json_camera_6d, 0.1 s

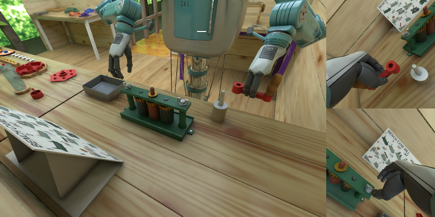R -149 -140 619, 7 76 64, -51 58 -64, 36, tips 15 21 124, 21 72 125, 4 72 125. L 278 -56 508, 6 76 64, 60 -54 59, 11, tips 15 -33 124, 21 -59 125, 4 -59 125. Base. Camera 484, -7 -76 -64
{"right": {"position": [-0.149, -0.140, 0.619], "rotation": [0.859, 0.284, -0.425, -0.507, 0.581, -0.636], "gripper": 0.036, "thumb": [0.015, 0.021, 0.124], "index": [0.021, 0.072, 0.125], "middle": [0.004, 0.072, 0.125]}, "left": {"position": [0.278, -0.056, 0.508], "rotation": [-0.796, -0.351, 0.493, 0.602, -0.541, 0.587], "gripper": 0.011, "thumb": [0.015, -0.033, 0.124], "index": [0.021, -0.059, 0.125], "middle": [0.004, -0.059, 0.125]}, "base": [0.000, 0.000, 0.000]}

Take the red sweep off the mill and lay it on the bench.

{"right": {"position": [-0.149, -0.140, 0.618], "rotation": [0.859, 0.285, -0.425, -0.507, 0.581, -0.637], "gripper": 0.037, "thumb": [0.015, 0.021, 0.124], "index": [0.021, 0.072, 0.125], "middle": [0.004, 0.073, 0.125]}, "left": {"position": [0.310, -0.033, 0.521], "rotation": [-0.852, -0.294, 0.434, 0.520, -0.576, 0.631], "gripper": 0.000, "thumb": [0.016, -0.051, 0.118], "index": [0.020, -0.047, 0.121], "middle": [0.004, -0.053, 0.122]}, "base": [0.000, 0.000, 0.000]}
